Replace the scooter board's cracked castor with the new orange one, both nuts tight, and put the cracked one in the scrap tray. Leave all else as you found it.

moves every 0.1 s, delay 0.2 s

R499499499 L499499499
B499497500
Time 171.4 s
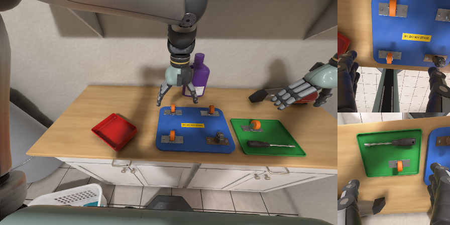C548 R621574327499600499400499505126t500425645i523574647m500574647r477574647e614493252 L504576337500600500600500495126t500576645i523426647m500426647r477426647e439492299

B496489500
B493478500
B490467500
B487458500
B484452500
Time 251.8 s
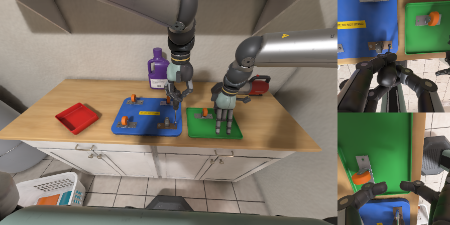C548 R556606339500600500494500400020t500480629i523600632m500518631r477601631e605510287 L507575342505600502596496472024t500510644i523496647m500469646r477509641e445482287

L496499496500541500500e500501501
L497498498500518500500e501502502
hold
L499499499
hold
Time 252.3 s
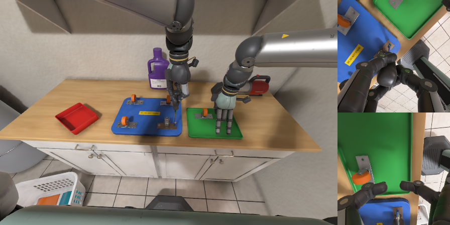C548 R556606339500600500494500400020t500480629i523600632m500518631r477601631e605510287 L506575340505600498557496418024t500510644i523496647m500469646r477509641e444482287

L499500499
L499501498
L499502498
L499504498
L500504499500493500500
L500501500500483500500
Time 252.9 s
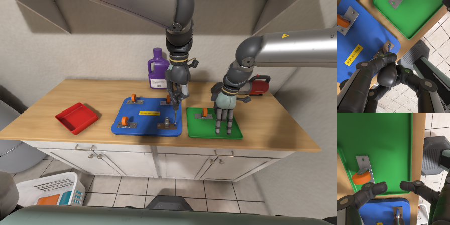C548 R556606339500600500494500400020t500480629i523600632m500518631r477601631e605510287 L506576340505600498557496418024t500510644i523496647m500469646r477509641e444483288

L501499501501468500500
L501499502501454500500
L501499503500447499500
L500499504500445499500
L499500504500444500500
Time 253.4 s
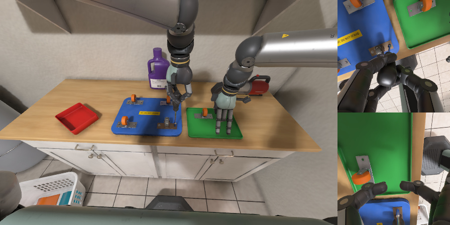C548 R556606339500600500494500400020t500480629i523600632m500518631r477601631e605510287 L507577341505600502592496461024t500510644i523496647m500469646r477509641e442485291

L499500504500444500500
L498499503500444500500e506509509
L496500502500445500500
L495500502500444500500
L494500502500443500500e508507506
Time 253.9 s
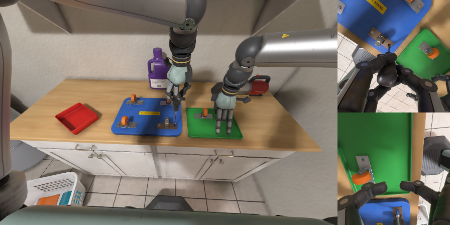C548 R556606339500600500494500400020t500480629i523600632m500518631r477601631e605510287 L506577344501600505580496559024t500510644i523496647m500469646r477509641e442491297

L495500501500444500500e510500499
L495500499500445500500e509499498
L494500498500445500500e507500499
L493500498500443500500e506500499
L494500497500443500500e504501501
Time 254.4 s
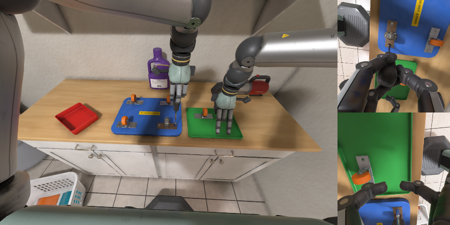C548 R556606339500600500494500400020t500480629i523600632m500518631r477601631e605510287 L504577345496600504488496599024t500510644i523496647m500469646r477509641e445492299

L495500496500444500500e502501501
L496500495500444500500e501501501
L496500495500443500500e499500501
L497500494500444500500e496503504
L498500494500444500500e495504504
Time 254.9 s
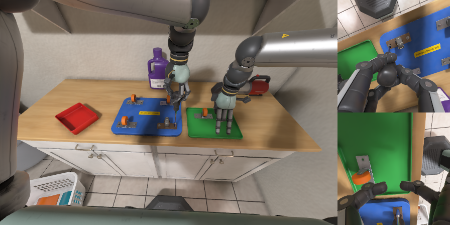C548 R556606339500600500494500400020t500480629i523600632m500518631r477601631e605510287 L502577344495600498408496539024t500510644i523496647m500469646r477509641e445492298

L498499496500462500500e497502502
L499497498500490500500
L499495499500504500500
L499494499
L499495498
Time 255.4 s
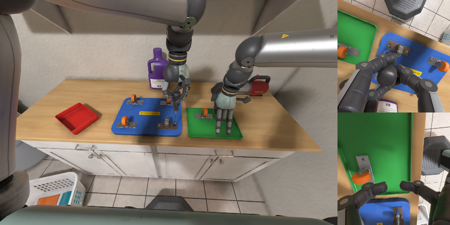C548 R556606339500600500494500400020t500480629i523600632m500518631r477601631e605510287 L502577342497600496403496478024t500510644i523496647m500469646r477509641e443492299

hold
hold
L499498499
L499494499
L499489499500504500500
L499483500500521500500
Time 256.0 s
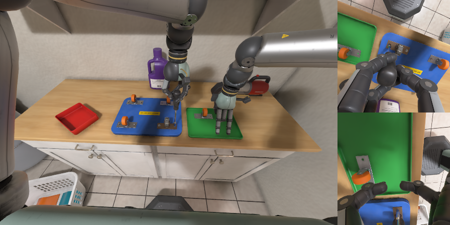C548 R556606339500600500494500400020t500480629i523600632m500518631r477601631e605510287 L502575342497600496402496480024t500510644i523496647m500469646r477509641e444492298

L499477502500539500500
L499473503500547500500e518482475
L499474503500548500500e516483474
L494478503500549500500e509485477
L489484502500548500500e499491487
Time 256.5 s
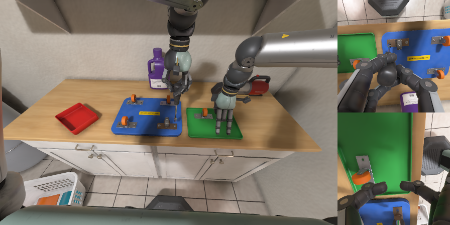C548 R556606339500600500494500400020t500480629i523600632m500518631r477601631e605510287 L502566343495600497404496528024t500510644i523496647m500469646r477509641e449485290

L482490502500549500500e487497498
L477495502500549500500e479500504
L475498502500549500500e475501505
L476498500500549500500e475501503
L477499499500548500500e475501503
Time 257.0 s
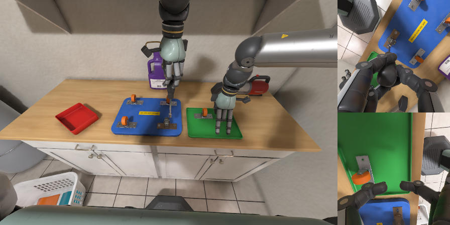C548 R555606339500600500494500400020t500480629i523600632m500518631r477601631e605511287 L495558345495600503464496593024t500510644i523496647m500469646r477509641e445480284

L479500498500549500500e476501502
L484507497500550500500e478504505
L490514497500550501500e483506505
L496520496500548501500e486508509
L500523496500548500500
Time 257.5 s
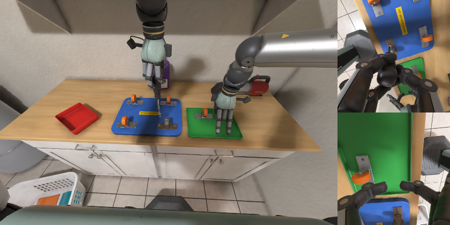C548 R556606339500600500494500400020t500480629i523600632m500518631r477601631e605510287 L484559346499600505553496585024t500510644i523496647m500469646r477509641e431481285

L501525495500549500500
L500523494500549500500e494506507
L499517494500549500500e494507507
L499511495500546499500
L499505496500528499500
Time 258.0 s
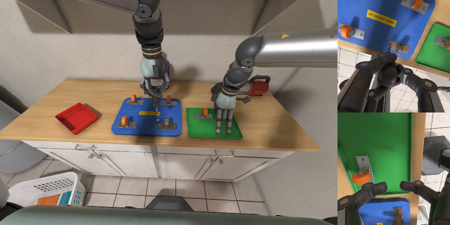C548 R556606339500600500494500400020t500480629i523600632m500518631r477601631e605511287 L484572344503600504599497511024t500510644i523496647m500469646r477509641e425484288

L499500497500510500500
hold
hold
L501500499
L502500499
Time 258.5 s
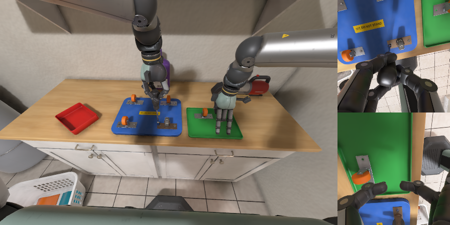C548 R556606339500600500494500400020t500480629i523600632m500518631r477601631e605510287 L484575342505600502594496466024t500510644i523496647m500469646r477509641e424484289

hold
L500499499501500500500
hold
hold
L499501499
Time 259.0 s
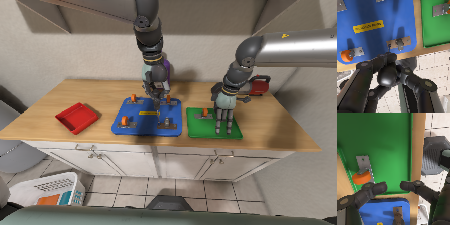C548 R556606339500600500494500400020t500480629i523600632m500518631r477601631e605510287 L485576342505600502594496466024t500510644i523496647m500469646r477509641e425484289

R499499499 L500503499
hold
L500501498
L499503498r500500501
L499504499500498500500
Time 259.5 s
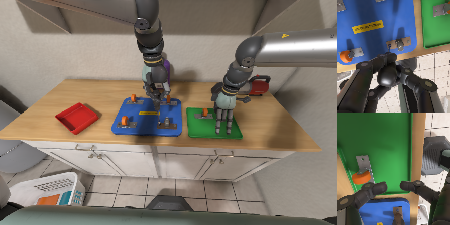C548 R556606339500600500494500400020t500480629i523600632m500518631r477601631e605510287 L485577343505600502594496466024t500510644i523496647m500469646r477509641e425485290

L499504499500491500500
L499504500500484500500
L499504501499477500500
L499504502499472499500
L499504502500470499500
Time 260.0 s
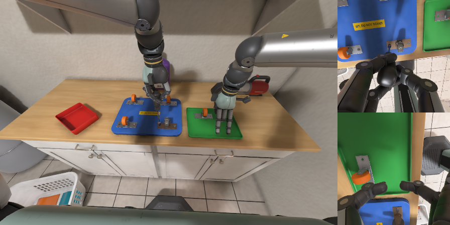C548 R556606340500600500494500400020t500480629i523600632m500518631r477601631e605511288 L485577343504600504598496478024t500510644i523496647m500469646r477510641e424486291

L498504501500468500500
L498504501500462500500
L498504502500456500500e504507509
L497504503500453500500e504507509
L496503502500451500500e504509510
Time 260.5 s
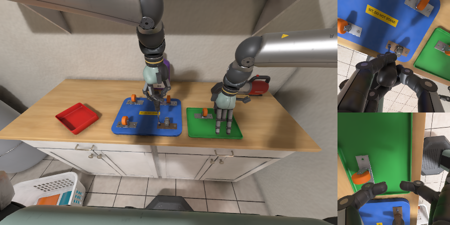C548 R556606340500600500494500400020t500480629i523600632m500518631r477601631e605510287 L485577344502600505593496537024t500510644i523497647m500469646r477510641e424489294

L496501502500452500500r500500499e502510510
L495500501500452500500e503508509
L495500499500451500500t500485493i500498501r500502498e506502503
L495500498500450500500e506501502
L496500499500451500500r500500501e506499500
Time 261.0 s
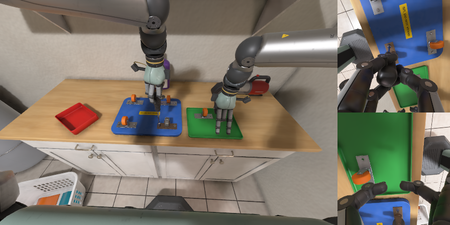C548 R556606339500600500494500400020t500480629i523600632m500518631r477601631e605510287 L483578346497600505531496595024t500510644i523498646m500468646r477509641e425492298

L496500499500455500500i500501500r500499501e504500501
L497500498500471500500
hold
hold
hold
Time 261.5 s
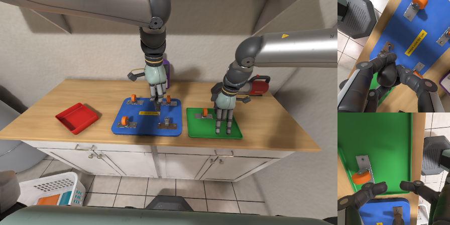C548 R556606339500600500494500400020t500480629i523600632m500518631r477601631e605511287 L481578346495600501454496589024t500510644i523496647m500469646r477510641e427492298

L497499498501476500500e503498498
L496499496501452500500e503497497
L496499495500444500500e500501501
L496499494500443500500e499501501
L497499494500442499500e496504503
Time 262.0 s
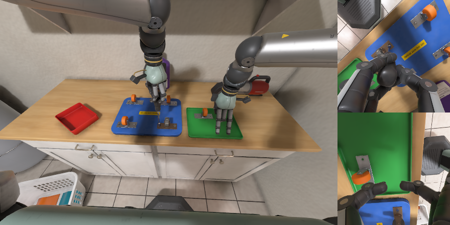C548 R556606339500600500494500400020t500480629i523600632m500518631r477601631e605510287 L481578345494600500425496566024t500510644i523496647m500469646r477510641e427491297

L499499494500441499500e494504503
L500499494500442500500e494505504
L501499494500443500500e492508506
L502499494500444500500e492505503
L502499495500444500500e492505503
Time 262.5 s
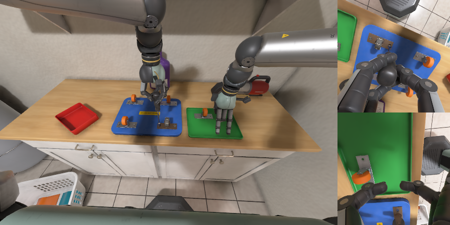C548 R556606339500600500494500400020t500480629i523600632m500518631r477601631e605510287 L480578342497600495406496465024t500510644i523496647m500469646r477510641e424493298

L503499496500444500500e491509506
L503499497500446499500e492511507
L502497498500468499500
L499496499500495500500e505493495
L499494499500505500500e507489493
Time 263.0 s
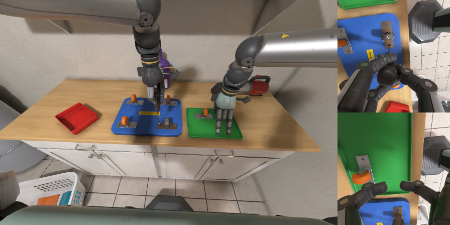C548 R556606339500600500494500400020t500480629i523600632m500518631r477601631e605510287 L482578341503600495483496401024t500510644i523496647m500469646r477510641e419496300

L500493498500505500500
L498496499500516500500
L496498500500531500500
L496499501500544500500e511491493
L496499502501552500500e513491493
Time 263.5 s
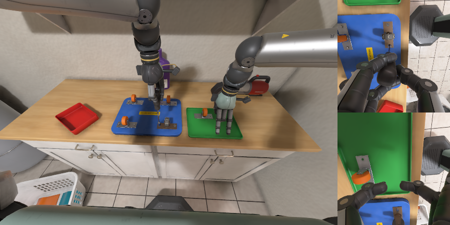C548 R556606339500600500494500400020t500480629i523600632m500518631r477601631e605510287 L482576341503600495477496403024t500510644i523496647m500469646r477510641e420493298

L496499502501555500500
L497499502500554500500
L498499503500554500500
L499499504500554500500
L499499504500555500500
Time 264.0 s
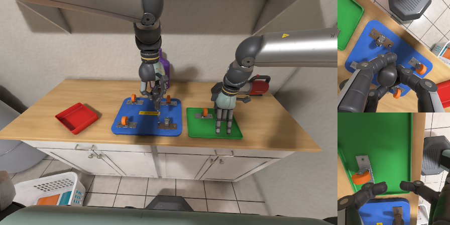C548 R556606339500600500494500400020t500480629i523600632m500518631r477601631e605510287 L480576342498600495408496460024t500510644i523496647m500469646r477510641e426488294

L500499503500555500500e508498500
L502499502501554500500
L502499503500555500500e503501502
L502499502500554500500e501503503
L503499501500554500500e500501501
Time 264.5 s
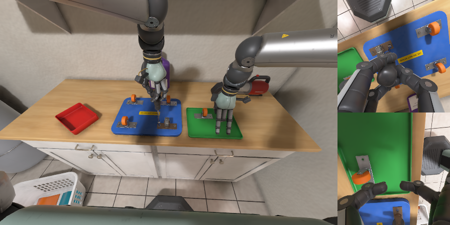C548 R556606339500600500494500400020t500480629i523600632m500518631r477601631e605510287 L481576345495600499419496558024t500510644i523496647m500469646r477510641e431485291

L504499500501555500500e500499499
L504499498501554500500e499499499
L504499497500554500500i500502499e498499499
L504498497500554500500e497501500
L503499497500555500500e495501501
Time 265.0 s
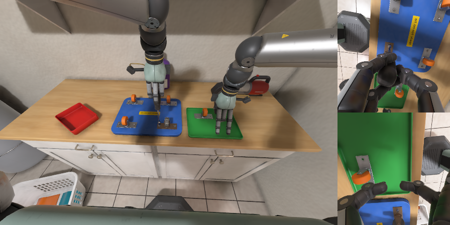C548 R556606339500600500494500400020t500480629i523600632m500518631r477601631e605510287 L483576346496600505508496600024t500510644i523496647m500469646r477510641e430485291

L502500496500554500500e495501501
L501499495500554500500e495501500
L501499494500554500500e495501500
L500498493500556500500e495501500
L499498493500555500500e494503502
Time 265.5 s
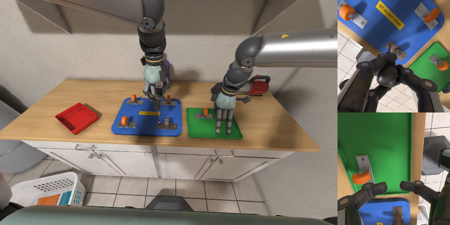C548 R556606339500600500494500400020t500480629i523600632m500518631r477601631e605510287 L485576345502600505589496546024t500510644i523497647m500469646r477510641e427484290

L498499494500554500500e497501501
L497499495500552500500e498502502
L498499497500534500500e499503503
L498499498500514500500
hold
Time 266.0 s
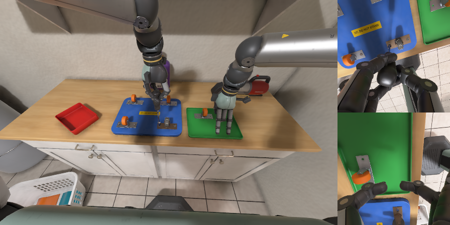C548 R556606339500600500494500400020t500480629i523600632m500518631r477601631e605510287 L485576342505600501586496449024t500510644i523497647m500469646r477510641e424485289

hold
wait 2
L500500499
hold
L499500498
L499501498
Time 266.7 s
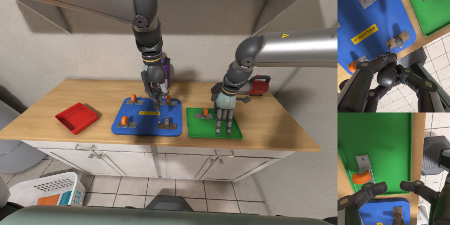C548 R556606339500600500494500400020t500480629i523600632m500518631r477601631e605510287 L485576342505600501579496439024t500510644i523497647m500469646r477510641e424485290

L499503499
L499504499501499500500
L500503499501489500500
L500503500500477500500
L500503502499461500500
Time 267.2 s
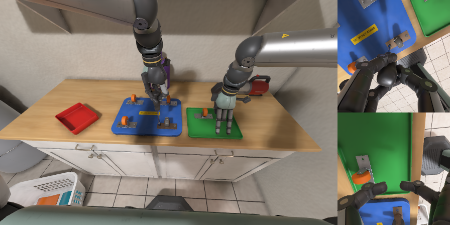C548 R556606339500600500494500400020t500480629i523600632m500518631r477601631e605510287 L485577342505600501579496439024t500510644i523497647m500469646r477510641e423485290

L500503504500449499500
L499503505500444499500
L498503504500443500500
L497503503500442500500e506509511
L496503503500442500500
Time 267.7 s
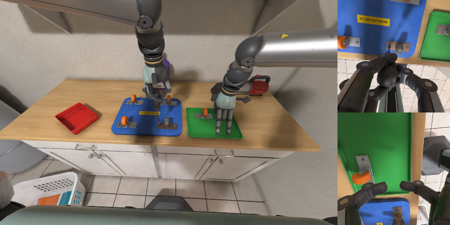C548 R556606340500600500494500400020t500480629i523600632m500518631r477601631e605510287 L485577344504600505600496509024t500510644i523497647m500469646r477510641e422489295

L495503502500442500500e507506508
L495503502500443500500e509503504
L494503501500443500500e510500501
L493503500500441500500e508499501
L493503499500442500500e507499501
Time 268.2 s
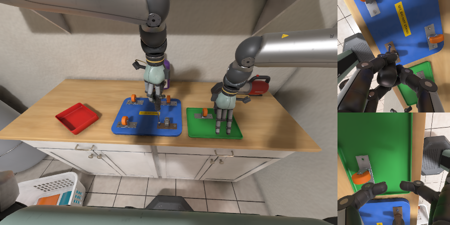C548 R556606339500600500494500400020t500480629i523600632m500518631r477601631e605510287 L484577346498600506541496591024t500510644i523497647m500469646r477510641e425492298

L493503497500442500500e506500501
L494503496500443500500e503503503
L494503496499442500500e502502502
L495503495499441500500e499503503
L496503494500442500500e497502502
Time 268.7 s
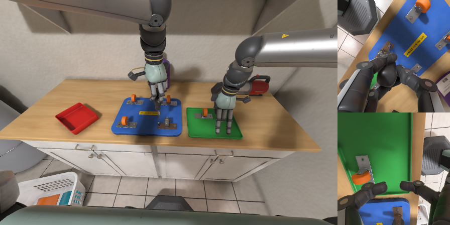C548 R556606339500600500494500400020t500480629i523600632m500518631r477601631e605510287 L481577346494600501439496579024t500510644i523497647m500469646r477510641e428491297

L497503494500442500500e495503502
L498503494500442500500e494504503
L499503494499443500500e492508507
L500503494499444500500i500500499m500525493e491508507
L501503494499445500500e491507504
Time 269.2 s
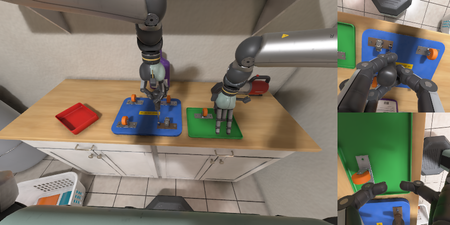C548 R556606339500600500494500400020t500480629i523600632m500518631r477601631e605510287 L480577343497600496401497485024t500510644i523497647m500469646r477510641e425491297

L501503495500445500500e490509506
L503503496500444500500e489513509
L503503497499445500500e491514510
L501501497499465500500e496506503
L500500498500492500500i500500501e502495496
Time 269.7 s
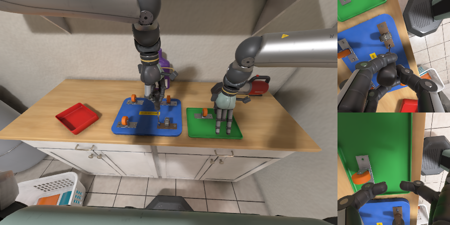C548 R556606340500600500494500400020t500480629i523600632m500518631r477601631e605511287 L482577341502600496462497408024t500510644i523497646m500469646r477510641e420495300

L499498498500504500500
L499496498500504500500
L498496499500514500500
L496498500500530500500e508492495
L496499501500543500500e512489492
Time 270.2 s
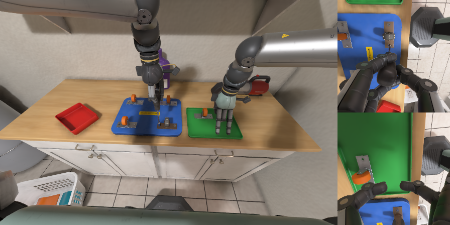C548 R556606339500600500494500400020t500480629i523600632m500518631r477601631e605510287 L482576341504600496486496401024t500510644i523497647m500469646r477510641e419494299

L496498501500551500500e513490493
L496499502500554500500
L497499503500554500500
L498499504500554500500
L498499504500555500500
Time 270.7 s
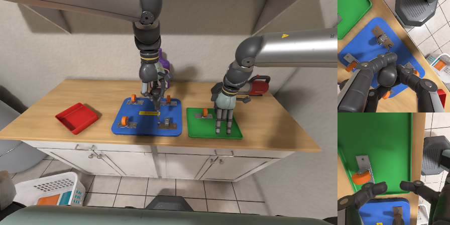C548 R556606339500600500494500400020t500480629i523600632m500518631r477601631e605510287 L480576342499600494419496441024t500510644i523497647m500469646r477510641e424489295

L499499503500555500500
L501499503500555500500e510497497
L502499503501554500500e505501501
L502500503500555500500e502502503
L502499502500554500500
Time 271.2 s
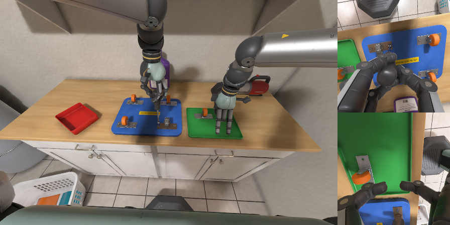C548 R556606339500600500494500400020t500480629i523600632m500518631r477601631e605510287 L480576344495600497407496538024t500510644i523497647m500469646r477510641e431485291

L503499501500555500500e502500500
L504499499500555500500e499501501
L504499498500555500500e498501501
L504498498500554500500e497500499
L503499497500554500500e496500499
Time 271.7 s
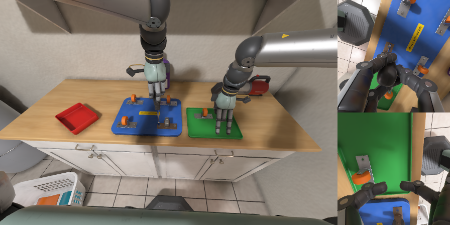C548 R556606339500600500494500400020t500480629i523600632m500518631r477601631e605510287 L482576346495600503485496599024t500510644i523497647m500469646r477510641e431485291

L503499497500555500500e495500499
L502499496500555500500e494501500
L502499494500555500500e493501500
L501499494500555500500e493501500
L500499494500555500500e494500499
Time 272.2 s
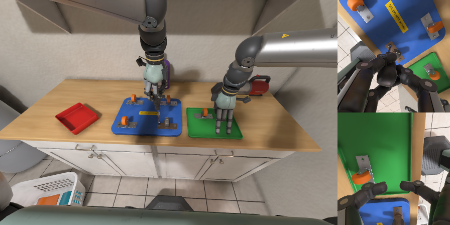C548 R556606339500600500494500400020t500480629i523600632m500518631r477601631e605510287 L485576345500600506576497564024t500510644i523497647m500469646r477510641e428484290

L499499494500554500500e495500500
L498499494500555500500e495501501
L498499495500553500500e495504503
L498499496500536500500e496505504
L498499498500514500500
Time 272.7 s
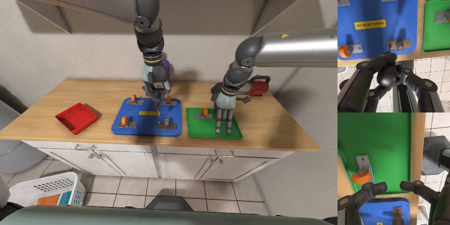C548 R556606339500600500494500400020t500480629i523600632m500518631r477601631e605510287 L485576342505600503594497467024t500510644i523497647m500469646r477510641e424484289

L499499499500503500500
hold
hold
L499499498
hold
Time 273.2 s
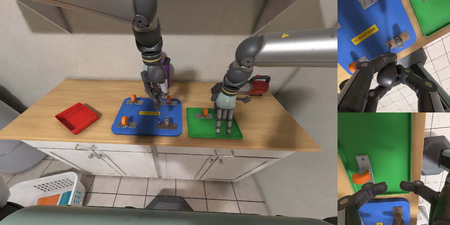C548 R556606339500600500494500400020t500480629i523600632m500518631r477601631e605510287 L485576342506600501579496439024t500510644i523497647m500469646r477510641e423485290

L499500498
hold
L499502499
L499504499
L500504499500491500500
L500503500500480500500
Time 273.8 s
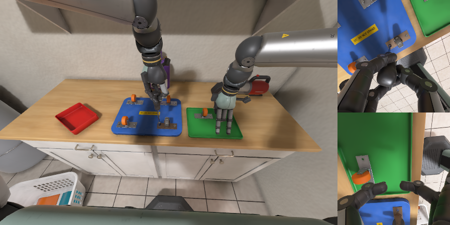C548 R556606339500600500494500400020t500480629i523600632m500518631r477601631e605510287 L485577342506600501579496439024t500510644i523497647m500469646r477510641e423485290

L500503502500464500500
L501503503499451500500
L500503504499444500500
L499503504500443500500e503509511
L497502503500443500500e504509510
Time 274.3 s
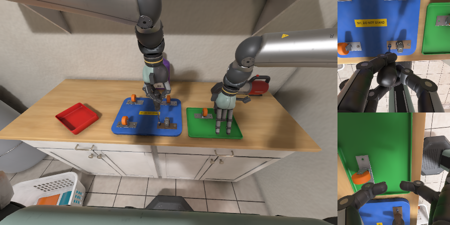C548 R556606340500600500494500400020t500480629i523600632m500518631r477601631e605510287 L485577343504600504600497495024t500510644i523497647m500469646r477510641e423488294

L496502503500442500500
L496503503500442500500e506506508
L495503502500442500500e508502504
L494503500500442500500e509499501
L494503500500442500500e507501502
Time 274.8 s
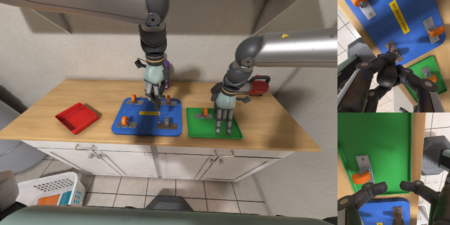C548 R556606339500600500494500400020t500480629i523600632m500518631r477601631e605511287 L484577346498600505553497584024t500510644i523497647m500469646r477510641e425492298

L494503499500443500500e506501502
L493503498500442500500e506499500
L494503497500443500500e503501501
L494503496500443500500e502501502
L495503495499442500500e499503503
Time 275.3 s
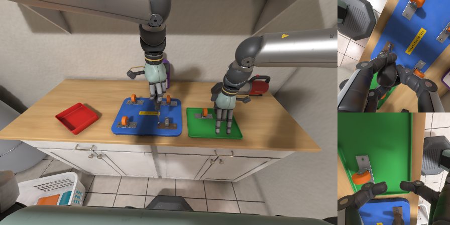C548 R556606339500600500494500400020t500480629i523600632m500518631r477601631e605511287 L482577346495600501452496588024t500510644i523497647m500469646r477510641e427491297

L496503494499441500500e498503502
L497503494500441500500e495505504
L498502494500443500500e494504503
L499503494499444500500e492507505
L500503494499444500500e492507505
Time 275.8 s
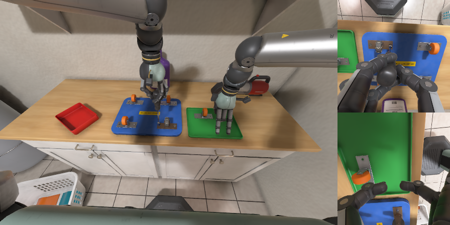C548 R556606339500600500494500400020t500480629i523600632m500518631r477601631e605511287 L480577343497600496400497499024t500510644i523497647m500469646r477510641e426491297

L501502494500444500500e492506504
L502503494500443500500e490509506
L503503495500444500500e490513510
L503502497499443500500e491514510
L502501498499463499500e496506504
